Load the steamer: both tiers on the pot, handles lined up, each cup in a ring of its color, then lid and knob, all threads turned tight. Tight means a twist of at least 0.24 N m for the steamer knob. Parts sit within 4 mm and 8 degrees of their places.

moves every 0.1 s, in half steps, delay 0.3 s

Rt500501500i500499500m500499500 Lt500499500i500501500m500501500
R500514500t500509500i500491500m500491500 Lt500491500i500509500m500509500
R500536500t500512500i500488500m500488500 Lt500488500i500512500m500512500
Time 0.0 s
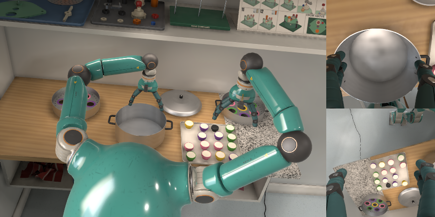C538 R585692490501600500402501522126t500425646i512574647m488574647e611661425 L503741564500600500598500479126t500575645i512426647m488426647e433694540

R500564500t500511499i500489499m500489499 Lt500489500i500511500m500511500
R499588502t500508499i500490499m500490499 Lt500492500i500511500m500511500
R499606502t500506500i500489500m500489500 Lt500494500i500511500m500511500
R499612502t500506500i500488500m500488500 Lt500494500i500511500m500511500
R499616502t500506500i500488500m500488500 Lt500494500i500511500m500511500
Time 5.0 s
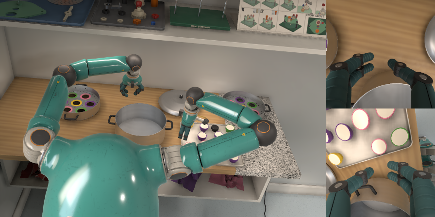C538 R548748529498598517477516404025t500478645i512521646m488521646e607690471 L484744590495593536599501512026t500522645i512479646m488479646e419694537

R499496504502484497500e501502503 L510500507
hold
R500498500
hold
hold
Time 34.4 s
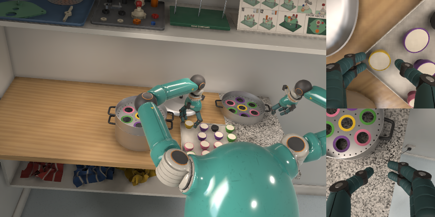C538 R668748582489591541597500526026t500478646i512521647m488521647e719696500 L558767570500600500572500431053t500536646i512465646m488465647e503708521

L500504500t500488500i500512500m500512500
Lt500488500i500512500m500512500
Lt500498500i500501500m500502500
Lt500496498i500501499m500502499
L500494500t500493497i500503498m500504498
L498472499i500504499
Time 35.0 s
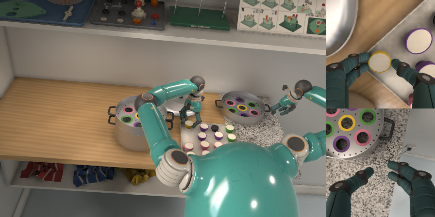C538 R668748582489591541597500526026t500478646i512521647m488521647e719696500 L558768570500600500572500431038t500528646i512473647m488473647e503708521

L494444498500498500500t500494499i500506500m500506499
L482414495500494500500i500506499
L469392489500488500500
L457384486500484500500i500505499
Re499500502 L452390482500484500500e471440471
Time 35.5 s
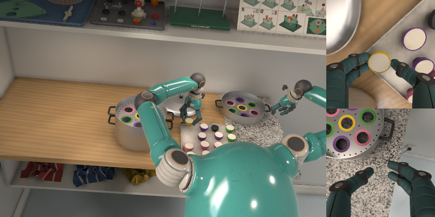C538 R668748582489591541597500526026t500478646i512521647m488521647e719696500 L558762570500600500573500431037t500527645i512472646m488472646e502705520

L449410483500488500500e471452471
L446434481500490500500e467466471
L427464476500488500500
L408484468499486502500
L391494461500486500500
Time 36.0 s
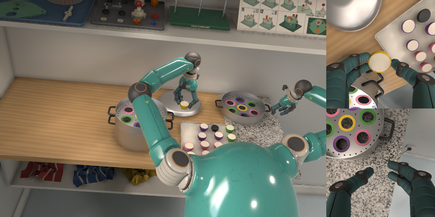C538 R668748582489591541597500526026t500478646i512521647m488521647e719696500 L546734566500600500580500441037t500527646i512473646m488473647e495691514

L381500459500486500500
L379502458498484499500
L387504461497484501500e438504430
L408514468499490502500e452504439
L433526477500494500500
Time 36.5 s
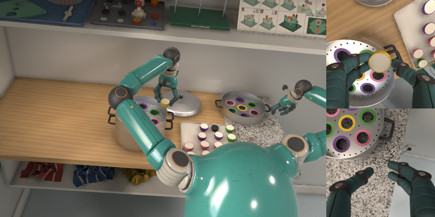C538 R668748582489591541597500526026t500478646i512521647m488521647e719697500 L521729557500600501587500451037t500527646i512473646m488473647e477690500

L466536489
L488540497
L500526500499500502500
hold
hold
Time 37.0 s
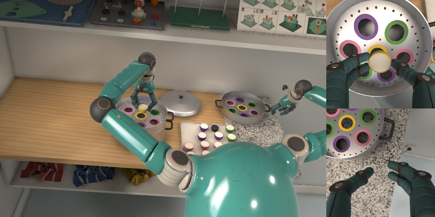C538 R668748582489591541597500526026t500478646i512521647m488521647e719696500 L500734549501600500591499459037t500527646i512473646m488473647e465693486

L500500500
L500502500
L499510502
L497516501
L497522501
L500522500
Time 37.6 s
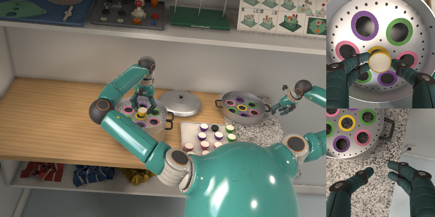C538 R668748582489591541597500526026t500478646i512521647m488521647e719696500 L499737549500600500591500459037t500527646i512473646m488473647e464694485

L500516500
hold
hold
hold
hold
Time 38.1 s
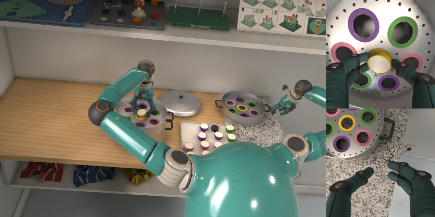C538 R668748582489591541597500526026t500478646i512521647m488521647e719696500 L499742550500600500591500459037t500527645i512473646m488472647e464696485

L501490498
L501478498
L500472500t500494498m500507498
L500476500
hold
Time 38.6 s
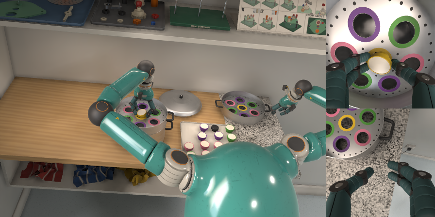C538 R668748582489591541597500526026t500478646i512521647m488521647e719696500 L499741550500600500591500459036t500526645i512474646m488472647e464696485

hold
L499500502
hold
hold
L496506502
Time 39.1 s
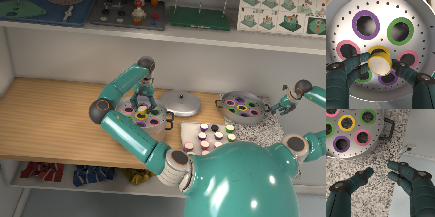C538 R668748582489591541597500526026t500478646i512521647m488521647e719696500 L499737549500600500591500459035t500526645i512474646m488473646e464694485

L491512503
L492516502
L497516501
L500516500
L500516500
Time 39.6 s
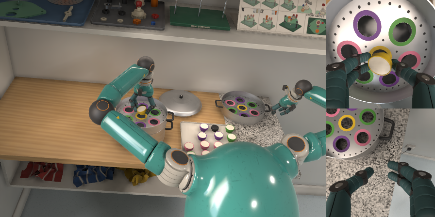C538 R668748582489591541597500526026t500478646i512521647m488521647e719696500 L498738550500600500591500459035t500526645i512474646m488473646e464695485

L500510500
hold
hold
Lt500496499m500505499
Lt500499500i500501500m500502500
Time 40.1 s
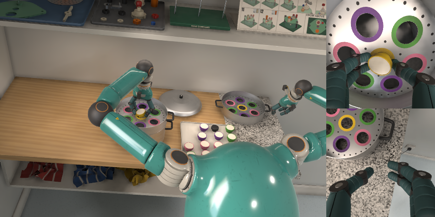C538 R668748582489591541597500526026t500478646i512521647m488521647e719696500 L498742550500600500591500459035t500526645i512474646m488473646e463696485

Lt500501500i500499500m500499500
Lt500502500i500498500m500498500
Lt500503500i500496500m500496500
Lt500504500i500495500m500496500
Lt500505500i500495500m500496500
hold
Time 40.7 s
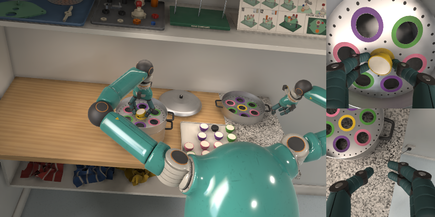C538 R668748582489591541597500526026t500478646i512521647m488521647e719696500 L498742550500600500591500459039t500528645i512473646m488472647e463696485

hold
hold
Lt500501500
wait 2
L500498500
hold
L500494500
L500488500
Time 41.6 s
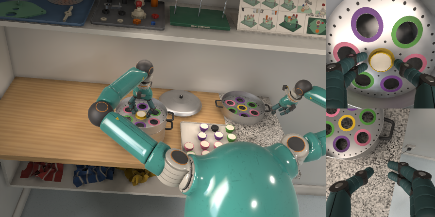C538 R668748582489591541597500526026t500478646i512521647m488521647e719696500 L498742550500600500591500459049t500534645i512467646m488467647e463696485

L500480500
L500474500
L500474500
L500476500
L500486500
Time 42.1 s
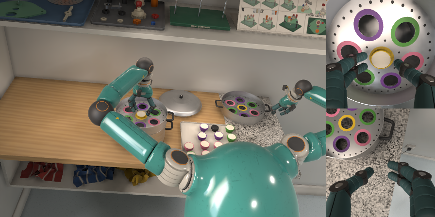C538 R668748582489591541597500526026t500478646i512521647m488521647e719696500 L498739550500600500591500459049t500534645i512467646m488467647e464695485

hold
hold
L514492500t500502500i500498500m500498500e507488504
L534486499
L568486499i500498500m500498500
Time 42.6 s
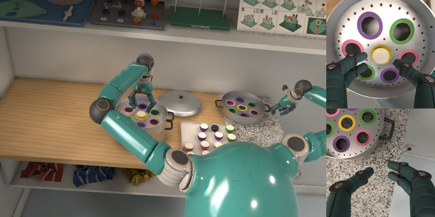C538 R668748582489591541597500526026t500478646i512521647m488521647e719696500 L498735550500600500591500459049t500534645i512467646m488467647e465694486

L594494500
L615498500
L625500499500498500500
L633502499e564482559
L633504499
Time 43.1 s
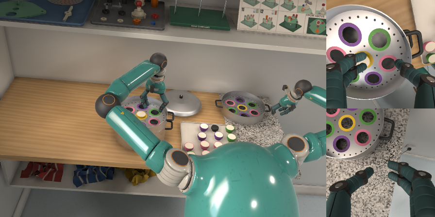C538 R668748582489591541597500526026t500478646i512521647m488521647e719696500 L514732550500600500591500459053t500535645i512465646m488466647e469691491

L619514498501498498500
L607530499
L595560501
L587584500
L578596499
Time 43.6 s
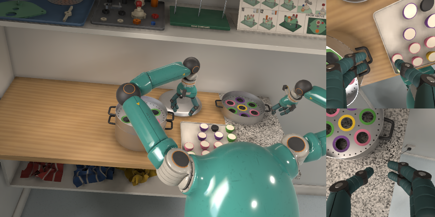C538 R668748582489591541597500526026t500478646i512521647m488521647e719696500 L548734550500600500592500460053t500536645i512465646m488465646e486688507

L569592498500498500500
L556576499e541530525
L538552501
L519526501501500498500
hold
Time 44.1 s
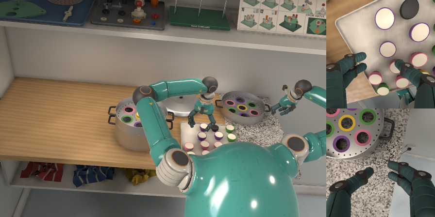C538 R668748582489591541597500526026t500478646i512521647m488521647e719696500 L569757550499600500592500461053t500536645i512465646m488465646e501698518

hold
hold
L501512503
L501522503
L499526502
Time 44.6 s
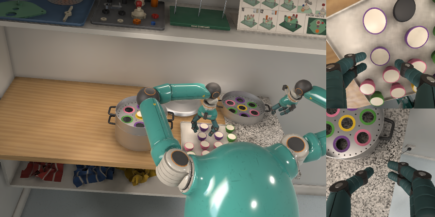C538 R668748582489591541597500526026t500478646i512521647m488521647e719697500 L573762550500600500592500461053t500536645i512465646m488465646e504700520

L500522500
hold
hold
L500500500
hold
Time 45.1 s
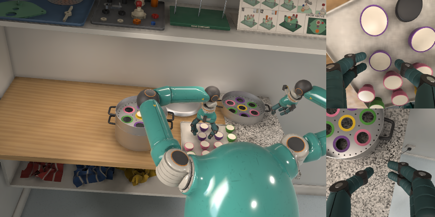C538 R668748582489591541597500526026t500478646i512521647m488521647e719697500 L573767550500600500592500461053t500536645i512465646m488465646e505703521

Lt500496500i500504500m500504500
L499502502t500488500i500512500m500512500
Li500512500m500512500
L500502500t500498500i500501500m500502500
Lt500497499i500502499m500502499
Lt500494498i500503498m500504498
L500496500i500504499
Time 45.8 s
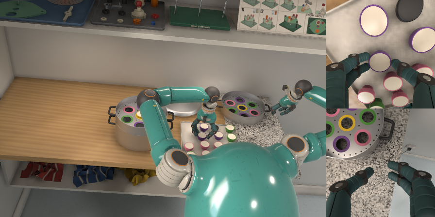C538 R668748582489591541597500526026t500478646i512521647m488521647e719697500 L573767551500600500592500461038t500528646i512473647m488473647e505704521

L500476500i500505499m500505499
L496450499t500494499
L477426494500498500500
L456412490500494500500
L441402487500494500500
L432402483500494500500
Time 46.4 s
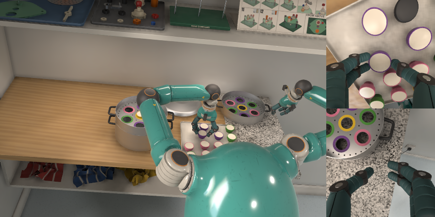C538 R668748582489591541597500526026t500478646i512521647m488521647e719697500 L573762550500600500592500461037t500528645i512473646m488473646e504701520

L426408482499492502500
L420418480499492502500e447456450
L412442477499494502500
L405466477500494500500
L394486475498494499500
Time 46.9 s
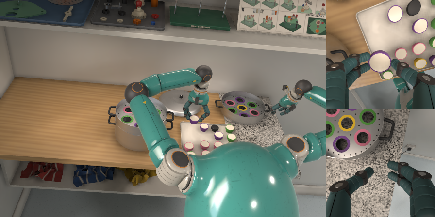C538 R668748582489591541597500526026t500478646i512521647m488521647e719697500 L557737547500600501594500467037t500528645i512473646m488473646e492689511

L385494474497492501500
L384500473499492502500
L382500472500492500500e437508415
L386502472500494500500e445506413
L397506475499494502500
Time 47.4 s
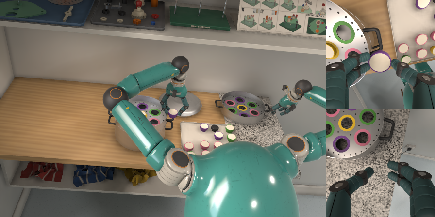C538 R668748582489591541597500526026t500478646i512521647m488521647e719696500 L530728540501600500596500473037t500528645i512473646m488473646e473687494

L418514482
L445526489
L473536494
L492538497
L498524499
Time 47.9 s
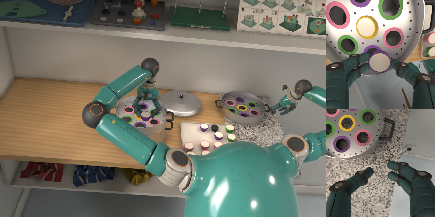C538 R668748582489591541597500526026t500478646i512521647m488521647e719696500 L502730533500600500598500478037t500528645i512473646m488473646e460690474

L500508500500498500500
hold
hold
L502510501
L502520501
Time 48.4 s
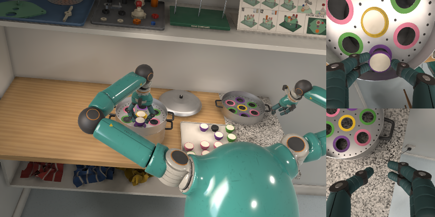C538 R668748582489591541597500526026t500478646i512521647m488521647e719696500 L498737532500600500598500479037t500528645i512473646m488473646e458693471

L500526500
L500522500
L500514500
hold
hold
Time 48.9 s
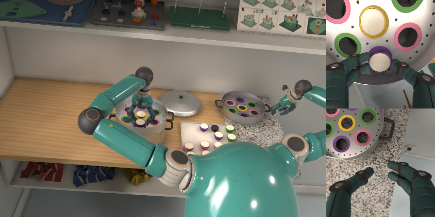C538 R668748582489591541597500526026t500478646i512521647m488521647e719696500 L498740532500600500598500479037t500528645i512473646m488473646e458694471

hold
Lt500497499i500502500m500502500
L500498500t500499500i500501500m500501500
Lt500502500i500499500m500499500
L499498502t500503500i500497500m500497500
L499494502t500504500i500496500m500496500
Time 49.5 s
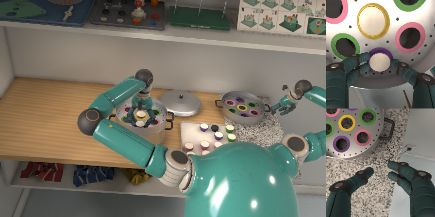C538 R668748582489591541597500526026t500478646i512521647m488521647e719696500 L498742532500600500598500479038t500528645i512473646m488473646e457694471

L500488500t500506500i500494500m500494500
L503472499
L508460503
L532462514500504500500i500498500m500498500
L559472527500508500500t500501500e526484551
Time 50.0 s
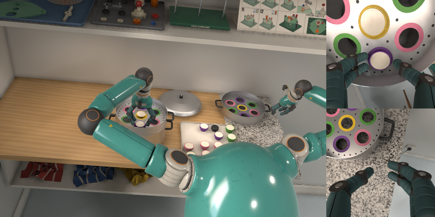C538 R668748582489591541597500526026t500478646i512521647m488521647e719696500 L498740532500600500598500479048t500534645i512468646m488468647e458694471

L589484540500512500500e541484575
L608494548500516500500e555486590
L617500552500518500500
L619502553500518500500
L620502554503518499500
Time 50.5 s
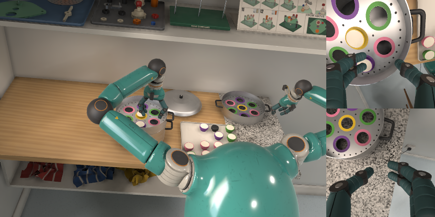C538 R668748582489591541597500526026t500478646i512521647m488521647e719696500 L513732539500600500596500472053t500536645i512466646m488465646e463690482

L619508553503518499500
L611524550500518500500
L602544546500518500500e584514558
L595568542501518498500
L587582539501518498500
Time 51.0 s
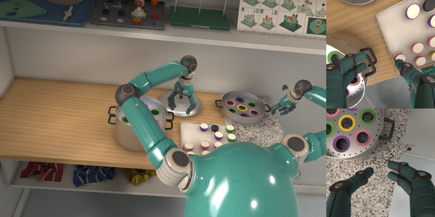C538 R668748582489591541597500526026t500478646i512521647m488521647e719696500 L545734553500600500590500456053t500536645i512466646m488465646e485690507

L581586537501516498500
L574582533503516499500
L560566525503514499500
L543546519501510498500
L522522510
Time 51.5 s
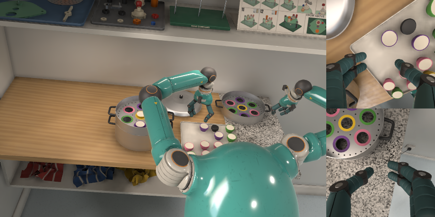C538 R668748582489591541597500526026t500478646i512521647m488521647e719697500 L569753564500600499582500443053t500536645i512466646m488465646e507698521

L505508503
hold
hold
L500512500
L501526498
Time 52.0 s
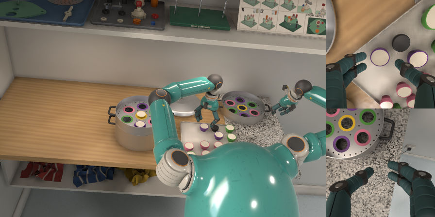C538 R668748582489591541597500526026t500478646i512521647m488521647e719696500 L577761568500600500578500438053t500536645i512466646m488465646e516704524

L499530497
L500522500
L500512500
hold
hold
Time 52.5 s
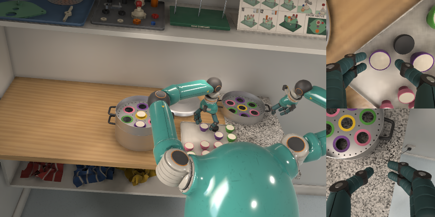C538 R668748582489591541597500526026t500478646i512521647m488521647e719697500 L577766568500600500578500438053t500536645i512466646m488465646e516706524

Lt500496500i500504500m500504500
L500502500t500488500i500512500m500512500
Lt500488500m500512500
Lt500498500i500501500m500502500
Lt500496498i500502499m500502499
L500496500t500494498i500503499m500504499
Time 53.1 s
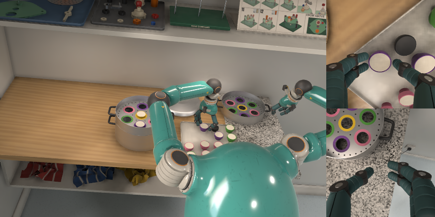C538 R668748582489591541597500526026t500478646i512521647m488521647e719697500 L577767568500600500578500438040t500529646i512472646m488472647e516707524

L497476501i500504499
L493454500500498500500t500494499i500505499m500506499
L471436500500490500500
L447424501500480500500
L425416501500472500500
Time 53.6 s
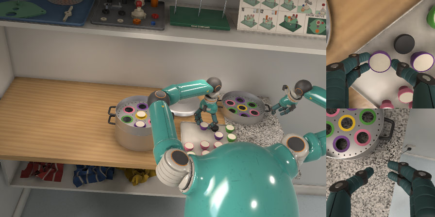C538 R668748582489591541597500526026t500478646i512521647m488521647e719697500 L576764568500600500578500438037t500527645i512473646m488472647e515706524

L413418500499470502500
L409418499499468502500
L411420501500468500500e450456467
L413432500500470500500e453464466
L413444500500472500500e458472470
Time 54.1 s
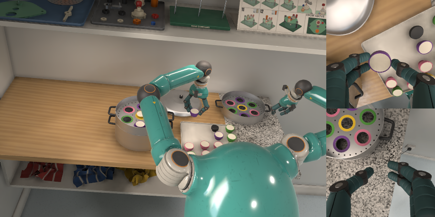C538 R668748582489591541597500526026t500478646i512521647m488521647e719697500 L559743567500600500590500456037t500528645i512473646m488473647e505696520

L406466500499472502500
L398480502499470502500
L386496501500470500500
L379500501500468500500
L382502501499468502500
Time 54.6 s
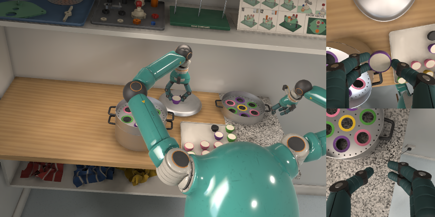C538 R668748582489591541597500526026t500478646i512521647m488521647e719696500 L535728567500600500598500483037t500528645i512473646m488473647e492688511

L389506501499470502500
L416516499500480500500
L442526500500490500500
L471534500
L490538501
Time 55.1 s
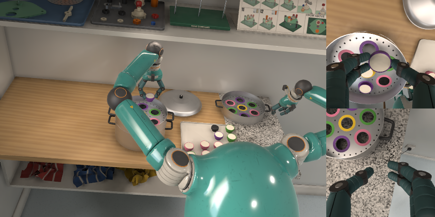C538 R668748582489591541597500526026t500478646i512521647m488521647e719696500 L504729567500600500599500511037t500528645i512473646m488473647e478690501

L502526501
hold
hold
hold
L500508500
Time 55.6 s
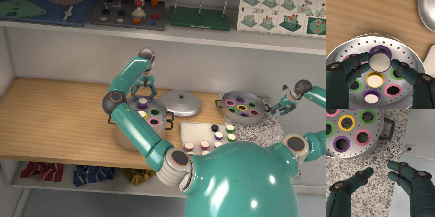C538 R668748582489591541597500526026t500478646i512521647m488521647e719696500 L499737567500600500599500513037t500528645i512473646m488473647e474694499

L501520498e496500495
L499526497
L500522500
L500514500
hold
hold
